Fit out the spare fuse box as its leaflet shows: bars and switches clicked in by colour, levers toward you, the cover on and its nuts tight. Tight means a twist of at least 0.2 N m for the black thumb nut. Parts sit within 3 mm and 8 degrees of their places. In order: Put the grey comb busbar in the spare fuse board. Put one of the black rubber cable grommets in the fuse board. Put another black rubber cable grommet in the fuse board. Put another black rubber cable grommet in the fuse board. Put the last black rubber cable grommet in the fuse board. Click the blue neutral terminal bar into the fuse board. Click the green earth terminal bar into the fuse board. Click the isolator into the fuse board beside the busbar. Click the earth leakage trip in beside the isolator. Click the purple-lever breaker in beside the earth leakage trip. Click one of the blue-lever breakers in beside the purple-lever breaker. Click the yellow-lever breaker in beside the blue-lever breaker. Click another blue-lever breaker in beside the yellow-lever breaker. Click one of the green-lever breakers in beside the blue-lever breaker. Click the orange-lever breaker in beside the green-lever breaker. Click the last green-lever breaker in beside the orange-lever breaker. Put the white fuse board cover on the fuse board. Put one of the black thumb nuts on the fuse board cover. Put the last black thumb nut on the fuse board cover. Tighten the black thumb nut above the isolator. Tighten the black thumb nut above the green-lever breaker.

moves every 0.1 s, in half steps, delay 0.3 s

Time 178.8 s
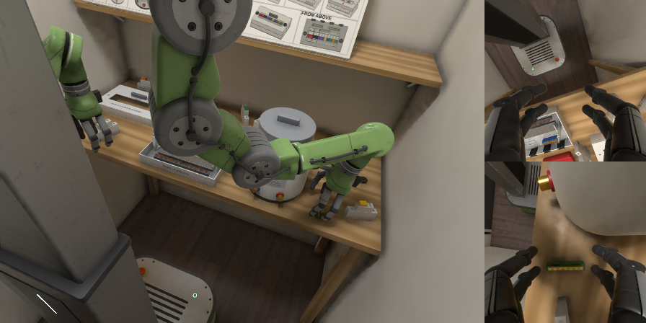C543 R570658383476597504518500598083t519450647i518550647m482550647r482450647e513594355 L408632406500600500426500567057t518537646i518464647m482463647r482537646e377585337

hold
hold
Rm500491500r500509500
Rm500481500r500519500
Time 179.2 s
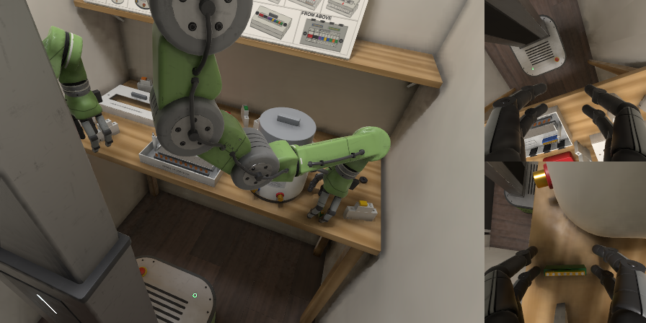C543 R570661383476597504518500598083t519450647i518550647m482550647r482450647e512595355 L408632407500600500426500567057t518537646i518464647m482463647r482537646e377585337

hold
hold
R498500500m500481498r500518498
Rr500519498
hold
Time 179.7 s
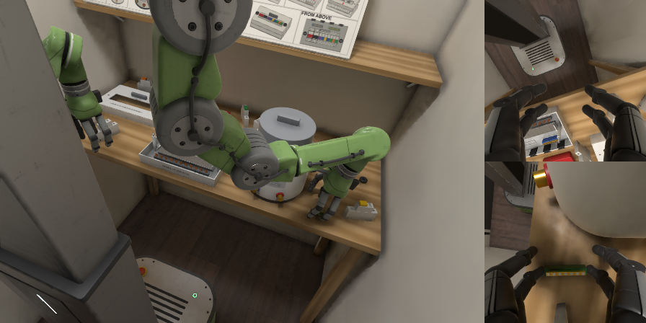C543 R570661383476597504518500598083t519450647i518550647m482541647r482460647e512595355 L408633406500600500426500567057t518537646i518464647m482463647r482537646e377585337

Rr500519497
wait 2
R498484500
R500466502
R503442508502498500500
R506422515504496499500
R513404535508488497500
R518396554510480497500
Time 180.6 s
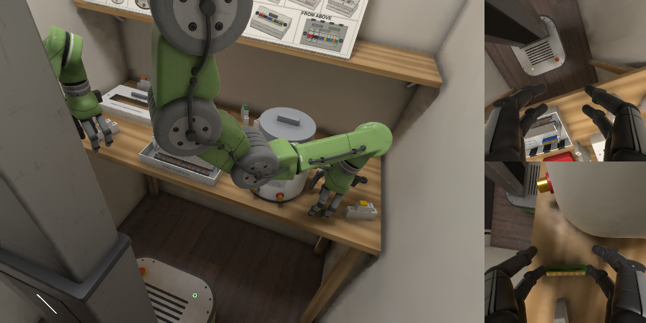C543 R570655384476597505518500598083t519450647i518550647m482541647r482460647e512593355 L408633407500600500426500567057t518537646i518464647m482463647r482537646e377585337

R521400576513472494500
R517410591517462492500
R504424600520448487500
R486430605522436483500
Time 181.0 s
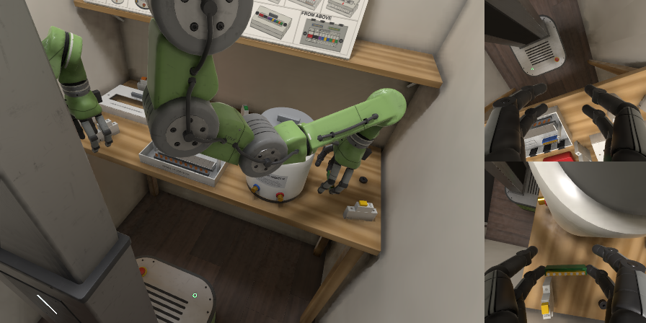C543 R573635394479597509505492600083t519450647i518550647m482541647r482460647e517585359 L408632406500600500426500567057t518537646i518464647m482463647r482537646e377585337

R462438604521426479500
R437446600519418477500
R418458590515416478500
R404466582511416478500
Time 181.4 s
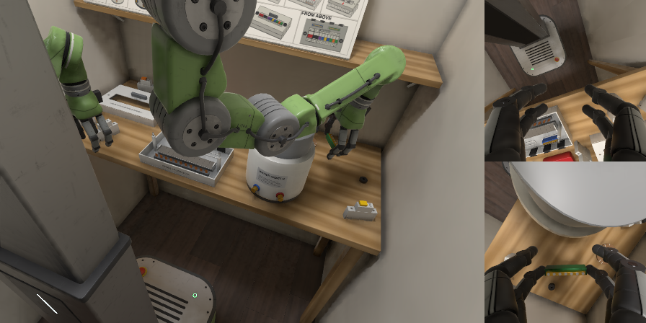C543 R572620416485598514461481590083t519450647i518550647m482541647r482460647e519580366 L408632407500600500426500567057t518537646i518464647m482463647r482537646e377585338

R393476572507420479500
R388484562503426479500
R382498549496436484500
R378510535490448489500
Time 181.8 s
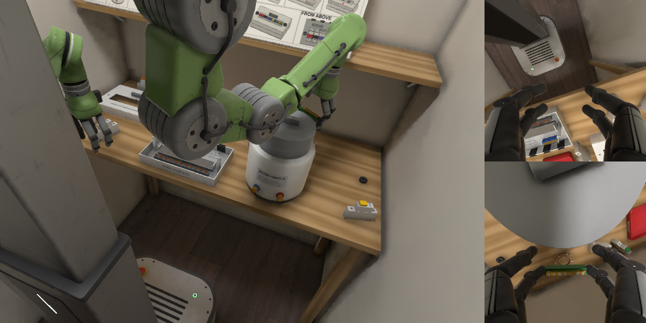C543 R553613434493599515414486550083t519450647i518550647m482541647r482460647e510578370 L408633407500600500426500567057t518537646i518464647m482463647r482537646e377585338

R377526513485466496500
R380538495482482501500
R387552475476500503500
R396560462472512504500
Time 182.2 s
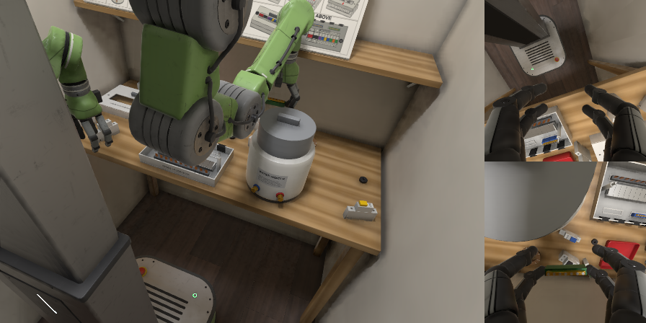C543 R528615441497600507401496514083t519450647i518550647m482541647r482460647e500578371 L407633407500600500426500567057t518537646i518464647m482463647r482537646e377585338

R405566453472524504500
R416566449472528504500
R435554455476524503500
R457540466484518502500
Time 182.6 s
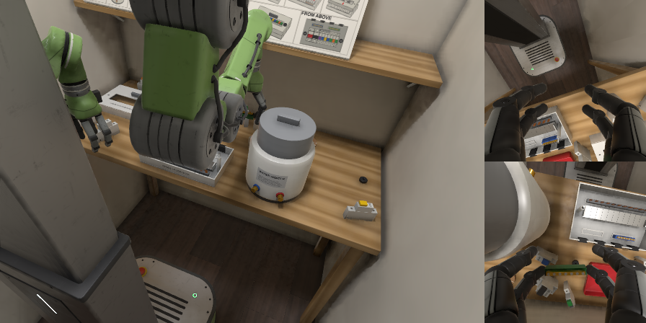C543 R506627434496599489402498521083t519450647i518550647m482541647r482460647e493581368 L407633407500600500426500567057t518537646i518464647m482463647r482537646e377585338

R477520483492512501500
hold
hold
hold
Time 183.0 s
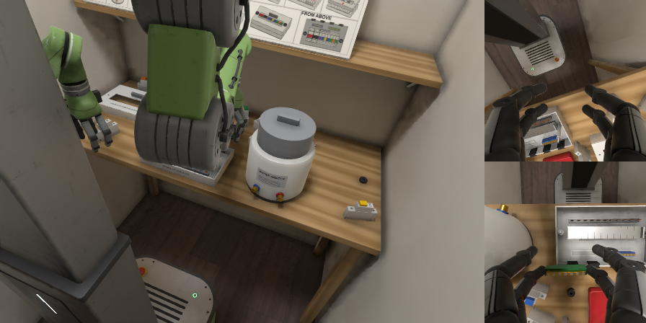C543 R496636427492597478406501534083t519450647i518550647m482541647r482460647e491584365 L407633407500600500426500567057t518537646i518464647m482463647r482537646e377585337

R500500498
hold
B500508500
B499521500
R496498501 B499531500
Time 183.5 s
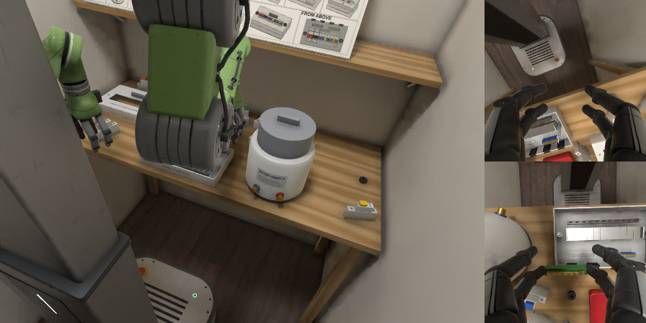C543 R496636427492597477406500535083t519450647i518550647m482541647r482460647e491584365 L407633407500600500426500567057t518537646i518464647m482463647r482537646e377585337

B499531500
B500520501
hold
hold
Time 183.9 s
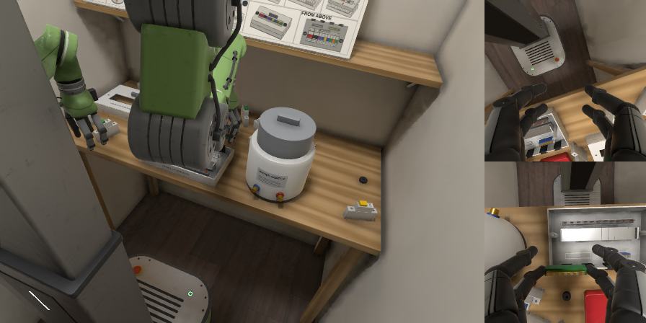C543 R489636429492597478406500535083t519450647i518550647m482541647r482460647e481584369 L400632409500600500426500568057t518537646i518464647m482463647r482537646e368585340

hold
hold
hold
hold
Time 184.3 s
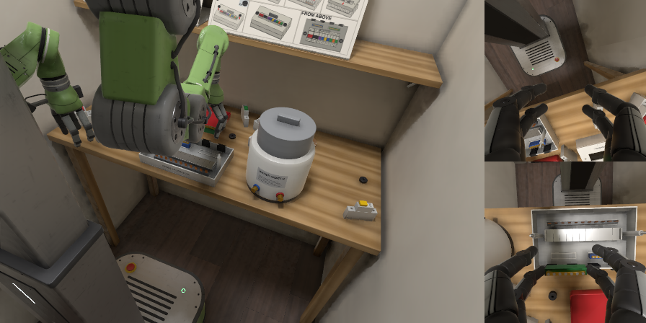C543 R484636431492597477406501535083t519450647i518550647m482541647r482460647e480584369 L395633411500600500426500567057t518537646i518464647m482463647r482537646e365585342

hold
hold
hold
hold
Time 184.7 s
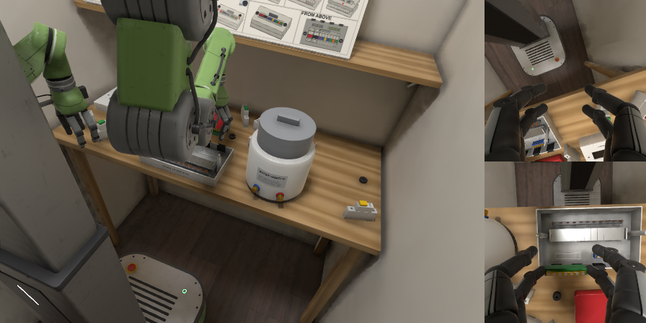C543 R485636431492597477406500535083t519450647i518550647m482541647r482460647e480584369 L396633410500600500426500567057t518537646i518464647m482463647r482537646e366585341

R502520502500498500500
R497540506500496500500e501516506
R495556505
R498560500500500502500
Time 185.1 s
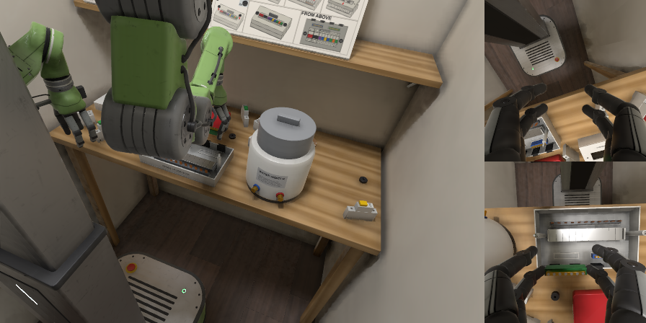C543 R485636431492597477406500535083t519450647i518550647m482541647r482460647e480585370 L396633410500600500426500567057t518537646i518464647m482463647r482537646e366585341

R499558496502502502500
R501548494502502500500
R501534494502502500500
R502524498
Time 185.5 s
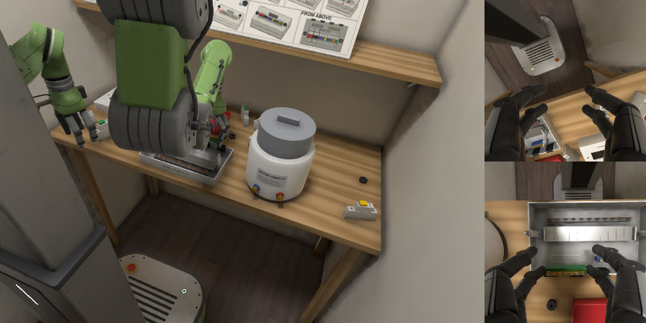C543 R484648432492597476406500533083t519450647i518550647m482541647r482460647e480590370 L396633411500600500426500567057t518537646i518464647m482463647r482537646e366585341

R500518498
R500512498
R500506500
R500504500
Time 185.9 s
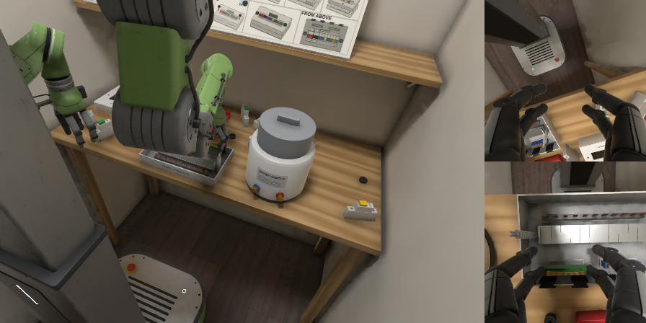C543 R484655431491597477406500534083t519450647i518550647m482541647r482460647e480593369 L396633410500600500426500567057t518537646i518464647m482463647r482537646e366585341

hold
hold
hold
R500504498
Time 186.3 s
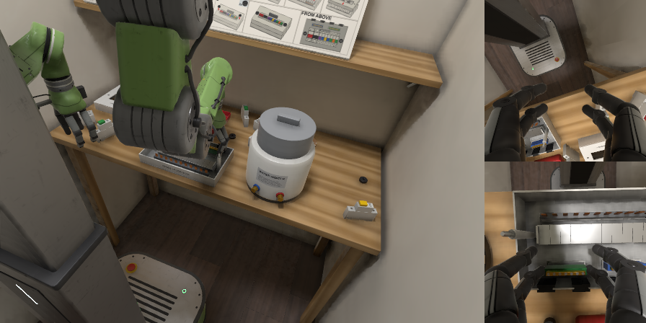C543 R484657431491597477406500534083t519450647i518550647m482541647r482460647e480594369 L396633410500600500426500567057t518537646i518464647m482463647r482537646e366585341

R498508498500502498500
R498510500
R500510500
R500508498
R500506498
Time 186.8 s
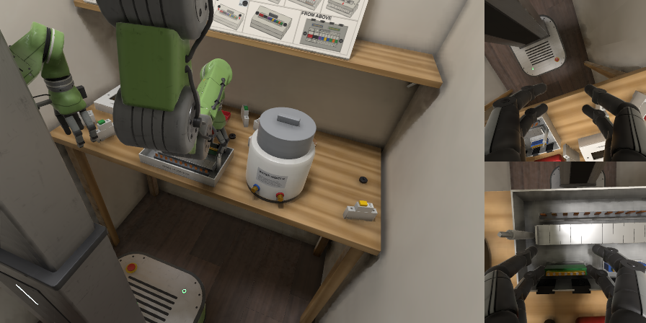C543 R484658431492597477406501535083t519450647i518550647m482541647r482460647e480594369 L396633410500600500426500567057t518537646i518464647m482463647r482537646e366585341

R500506498
R500506500
hold
R500504498
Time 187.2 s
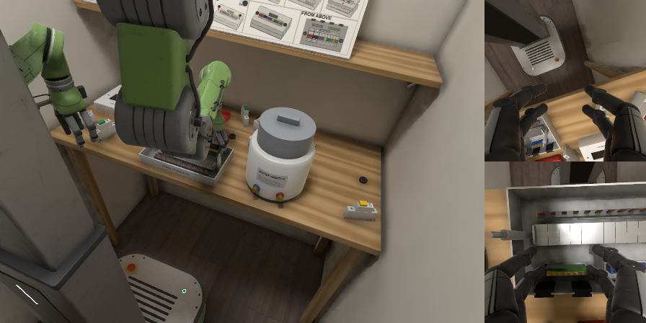C543 R484660431492597477406501535083t519450647i518550647m482541647r482460647e480595369 L396633410500600500426500567057t518537646i518464647m482463647r482537646e366585341

hold
hold
Rt500502500i500498500m500511500r500489500
Rm500517499r500483499
Rm500520498r500480498
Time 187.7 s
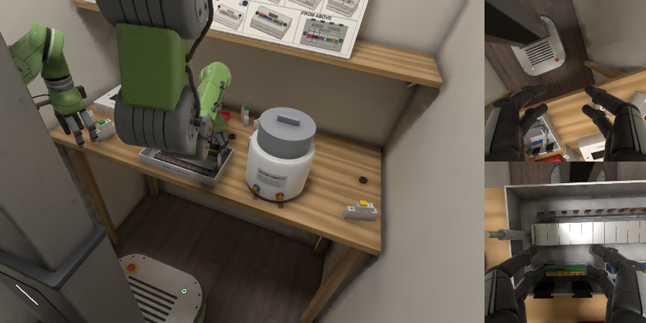C543 R484660431492597478406500535083t519450647i518550647m482541647r482460647e480595369 L396633410500600500426500567057t518537646i518464647m482463647r482537646e366585341

Rt500501500m500509499r500491499
Rm500496500r500504500
Rm500491501r500509501
Rm500491501r500508501
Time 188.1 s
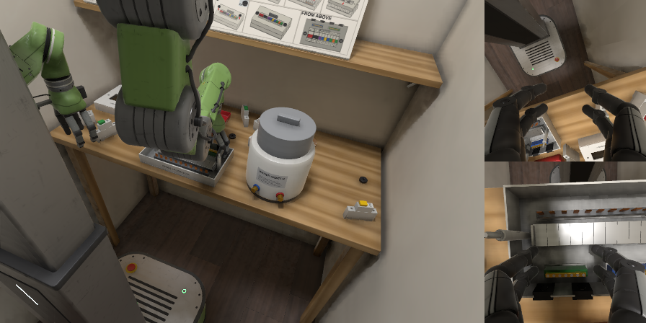C543 R484661431492597477406501535080t519452647i518548647m482558646r482443646e480595369 L396633410500600500426500567057t518537646i518464647m482463647r482537646e366585341

Rm500495500
Rr500502500
hold
hold
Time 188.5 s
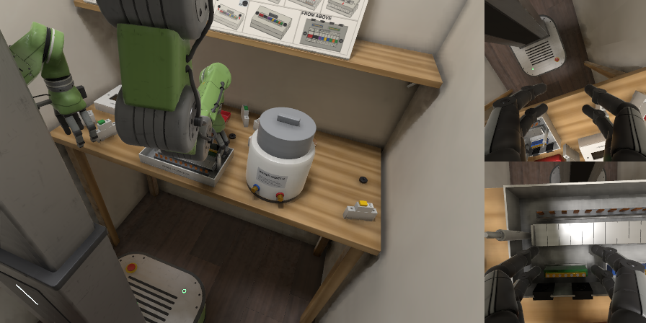C543 R484660431492597477406501535080t519452647i518548647m482548647r482452647e480595369 L396633410500600500426500567057t518537646i518464647m482463647r482537646e366585341

hold
R500488500
R500476500
R500472500
R498476498502500500500
R488478502508500501500
R475480506519500503500
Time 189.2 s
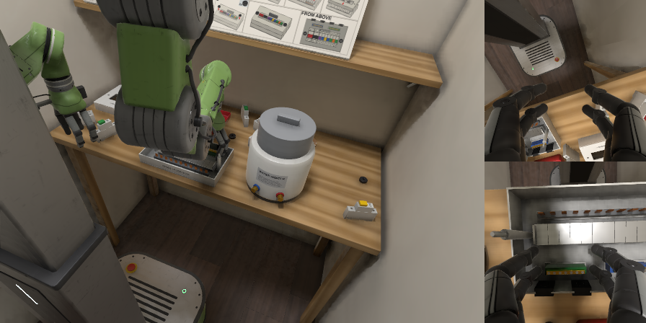C543 R484657431492597478406501535080t519452647i518548647m482547647r482452647e480594369 L396633410500600500426500567057t518537646i518464647m482463647r482537646e366585341

R459490510529500504500
R449498513535502503500
R459502512529502504500
R475506506519502503500
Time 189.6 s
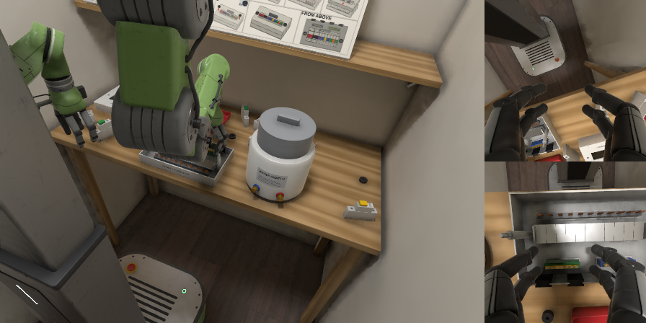C543 R480653433491599487406496535080t519452647i518548647m482547647r482452647e478595363 L396633411500600500426500567057t518537646i518464647m482463647r482537646e366585341

R488514502
R496520501
R500524502
R502532500
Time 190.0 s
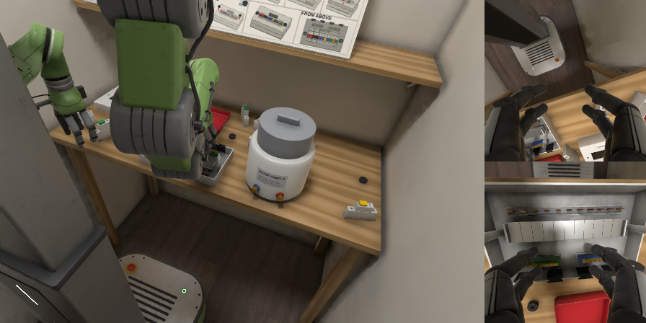C543 R473654435489599504407489535080t519452647i518548647m482547647r482452647e477598356 L396633410500600500426500567057t518537646i518464647m482463647r482537646e366585341

R502534500
R502528500r500502503
R502510500r500506504
R502494500r500508504
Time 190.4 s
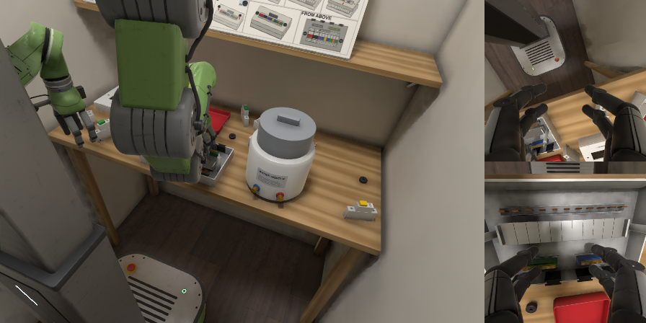C543 R473656435492600505407490536080t519452647i518548647m482547647r482452644e477599356 L396632410500600500426500567057t518537646i518464647m482463647r482537646e366585341

R502492500r500508504
Rr500506503
Rr500499501
Rr500494498
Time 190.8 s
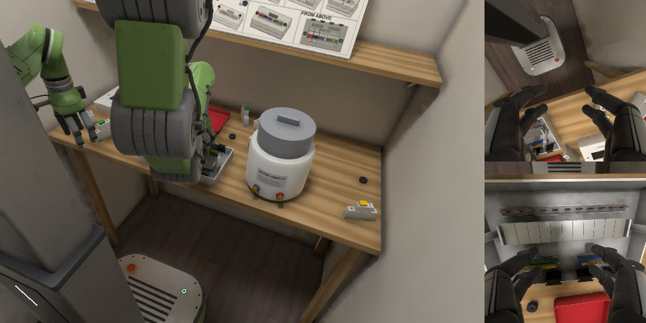C543 R473655435491600504407490536080t519452647i518548647m482547647r482455647e477598356 L396633410500600500426500567057t518537646i518464647m482463647r482537646e366585341

R500500498t500502500i500497500m500498500r500497498 L500500502500498502500
R500486500t500508500i500492500m500492500r500503498 L507506523497488506500
R502470498500498502500t500501500i500499500m500499500r500500499 L515514550494476513500
R508452483502490500500t500511500i500485499m500485499r500515499 L524522583493460523500
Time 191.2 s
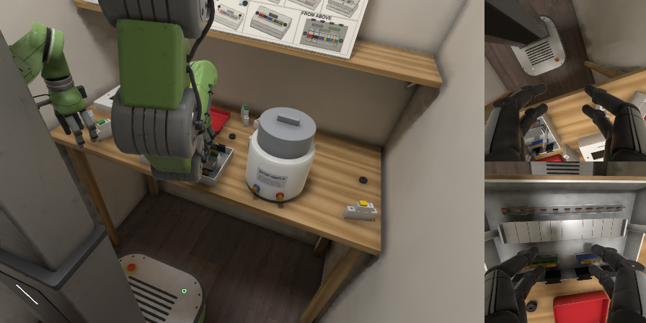C543 R473655435490599504407489535080t519452647i518548647m482547647r482455648e477598356 L396633410500600500426500567057t518537646i518464647m482463647r482537646e366585342

R513440460501478496500t500502500i500498500m500498500r500502500 L529526605494448529500
R522442428499462492500t500505500i500495500m500495500r500505500e499490478 L527526617498440531500e568504640
R531452403499448490500t500508499i500488498m500488498r500512498e498504474 L513524619502436528500e569488630
R537462388501442490500t500520496i500471493m500471493r500529493e497512464 L484520617507432521500e558486609
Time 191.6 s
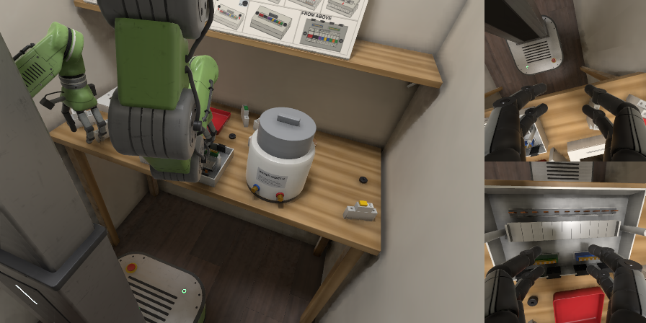C543 R474647433489599505405488531063t519460647i518539646m482539647r482461647e477596353 L399636423488599495414493550057t518537646i518464647m482463647r482537646e373591363

R540470381501440490500t500501500i500501500m500501500r500499500 L456516607512432512500e538492586
R542472383501444492500t500494501 L423508588518434497500e515504550
R541474391499448492500t500489502 L402500566522440487500
R532482413497458492500 L397498545524448483500
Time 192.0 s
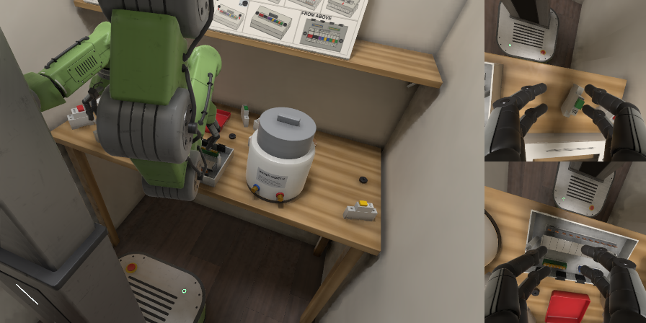C543 R481638414494600502400495495032t519474645i518521643m482521644r482479644e476598336 L399641447475596486403476506057t518537646i518464647m482463647r482537646e386589387

R522488438497470492500 L407498527522456483500
R514494468497484494500 L422502517518466485500
L437506511514472488500
L456510506511480490500
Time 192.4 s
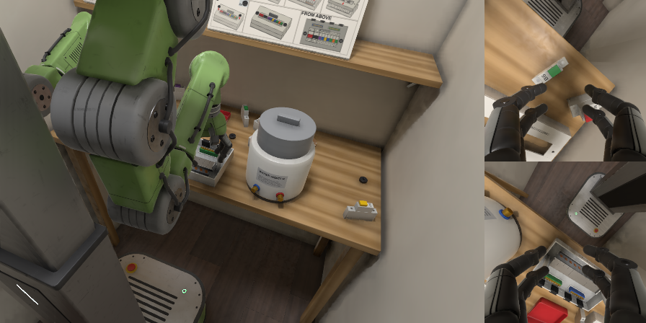C543 R488633394499600501407499463057t519463647i518536646m482536647r482464646e469591321 L381641460489599491408486464057t518537646i518464647m482463647r482537646e385592390

L472514502507488493500
R500500498 L486512500504494497500
L494506499
Re495456493 L498502498
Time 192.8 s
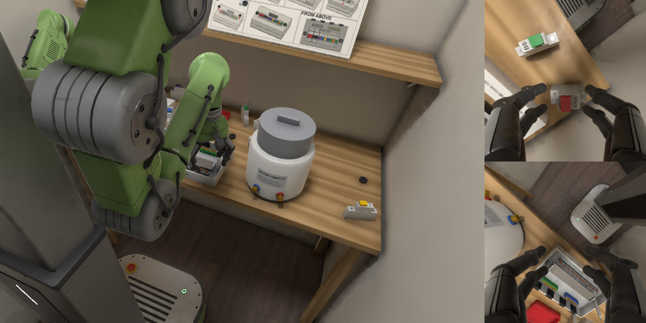C543 R489632391500600500409500458057t519463647i518537646m482537647r482463646e468590320 L370643463499600498415498447057t518537646i518464647m482463647r482537646e384595389

hold
hold
hold
hold
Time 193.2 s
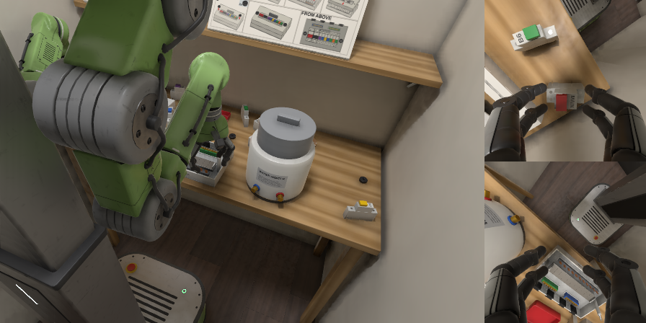C543 R489632391500600500409500458057t519463647i518537646m482537647r482463646e468590320 L368644463500600500416499446057t518537646i518464647m482463647r482537646e384595389

hold
hold
L502500498
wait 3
L498514498
L498528498502500498500
L498534498
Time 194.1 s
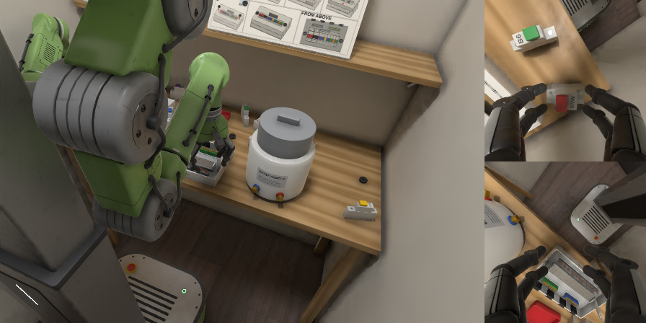C543 R489632391500600500409500458057t519463647i518537646m482537647r482463646e468590320 L368644463499600500416499446057t518537646i518464647m482463647r482537646e384595389

L500528500
L500518500
L500508500
L500504498
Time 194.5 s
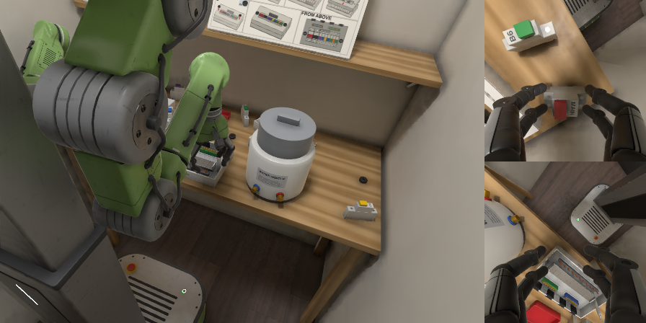C543 R489632391500600500409500458057t519463647i518537646m482537647r482463646e468590320 L368650463501600500416500446057t518537646i518464647m482463647r482537646e384597388

hold
hold
hold
Lm500513501r500488501
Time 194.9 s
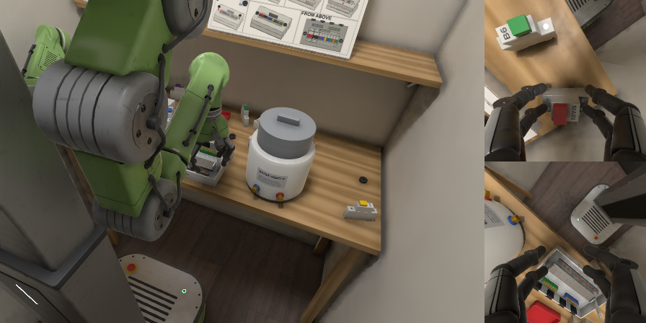C543 R489632391500600500409500458057t519463647i518537646m482537647r482463646e468590320 L368652463501600500416501446057t518537646i518464647m482463647r482537646e384597388

hold
Lm500513500r500488501
Lm500514498r500487499
Lm500516497r500485498
hold
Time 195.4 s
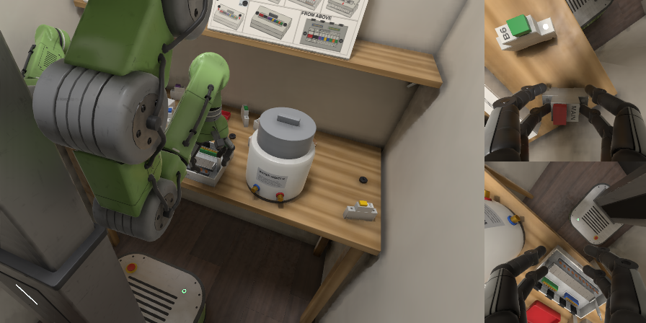C543 R489632391500600500409500458057t519463647i518537646m482537647r482463646e468590320 L368652463500600500416501446057t518537646i518464647m482472648r482529648e384597388

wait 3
L502486500
L504470499500504500500
L514458500498510500500
L528454500496520501500
L553454501496534499500
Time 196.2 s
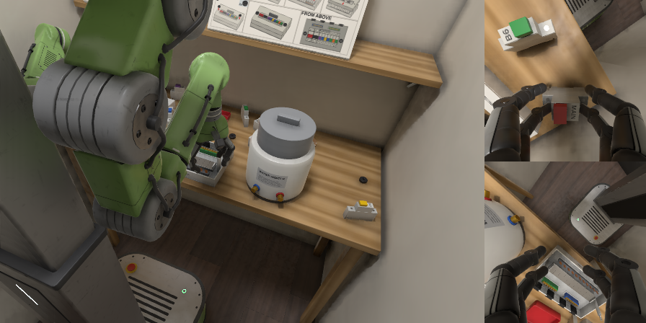C543 R489632391500600500409500458057t519463647i518537646m482537647r482463646e468590320 L369649463500600500416500446057t518537646i518464647m482473649r482529649e384597388

L577456501494550497500
L599460498492566497500
L614462494491578495500
L621466487493584493500
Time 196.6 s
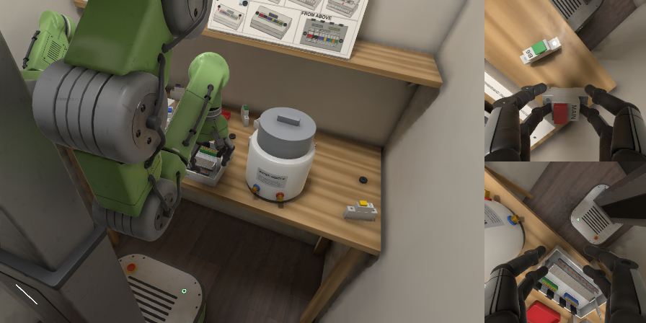C543 R489632391500600500409500458057t519463647i518537646m482537647r482463646e468590320 L378640463500600497406499467057t518537646i518464647m482473649r482529649e384593390

L623468481495586491500
L621470473496588488500
L618470465498590488500
L613472456500592488500
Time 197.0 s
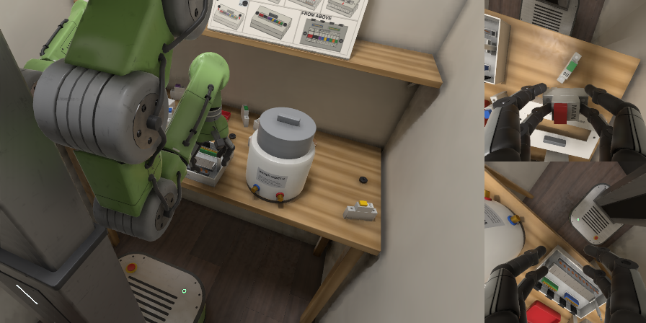C543 R489632391500600500409500458057t519463647i518537646m482537647r482463646e469590320 L403633461500600492403502524057t518537646i518464647m482473649r482529649e386587392

L606474451502592488500
L593482446505590489500
L581488444507592491500
L565496442509590493500
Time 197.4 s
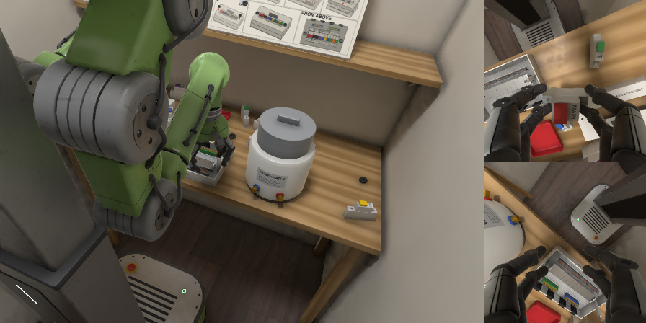C543 R489632391500600500409500458057t519463647i518537646m482537647r482463646e468590320 L426628452501600491438508578057t518537646i518464647m482473649r482529649e389583392

L548506443509588495500e488496475
L533522449508578497500e484502476
L522536456506566499500e483508480
L512548470504546499500
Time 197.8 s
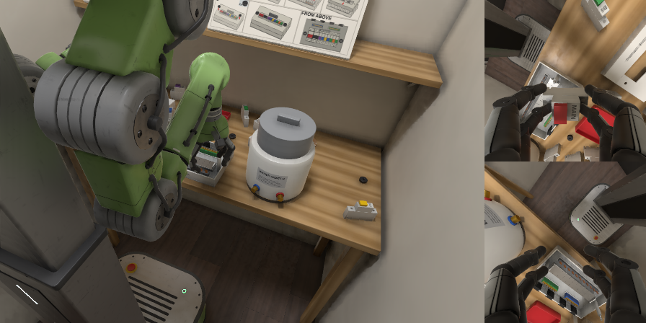C543 R489632391500600500409500458057t519463647i518537646m482537647r482463646e468590320 L440627441500600496497504600057t518537646i518464647m482473649r482529649e389582389

L504552483502526500500
L501544494500512498500
L500534498500504498500
L500522500
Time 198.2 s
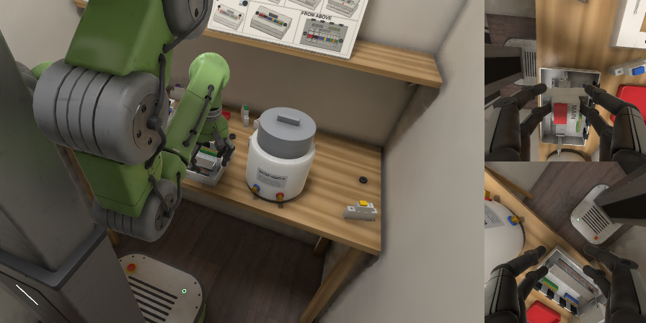C543 R489632391500600500409500458057t519463647i518537646m482537647r482463646e468590320 L443637434499600499532501595057t518537646i518464647m482473649r482529649e386585385

L498514498
L498508498
hold
L500500500
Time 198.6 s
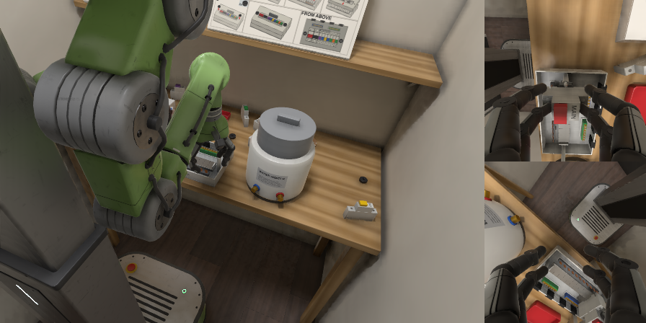C543 R489632391500600500409500458057t519463647i518537646m482537647r482463646e468590320 L443642434500600499534501594057t518537646i518464647m482473649r482529649e385587385

hold
hold
hold
L500502498502500500500
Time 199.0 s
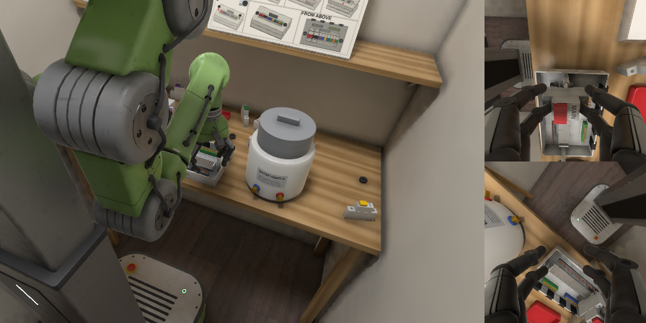C543 R489632391500600500409500458057t519463647i518537646m482537647r482463646e468590320 L443643434500600499534501594057t518537646i518464647m482473649r482529649e385587385

L500508498
L500510498502500500500
L500510498
L500508498
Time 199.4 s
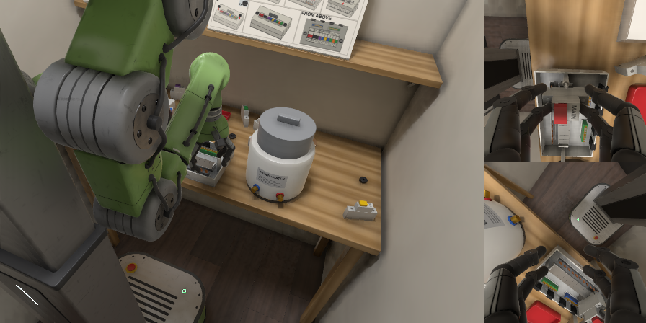C543 R489632391500600500409500458057t519463647i518537646m482537647r482463646e468590320 L443644434500600500534500594057t518537646i518464647m482473649r482529649e385588385

L500510498
L500510500
L500510500
L498510500
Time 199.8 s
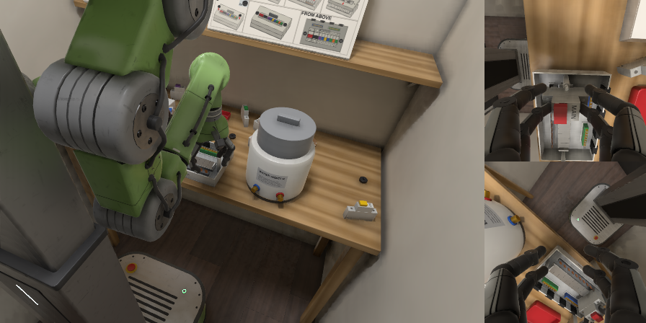C543 R489632391500600500409500458057t519463647i518537646m482537647r482463646e468590320 L443646434500600500534500594057t518537646i518464647m482473649r482529649e385589384

L498514498
L498518498
L498522498
L496522499
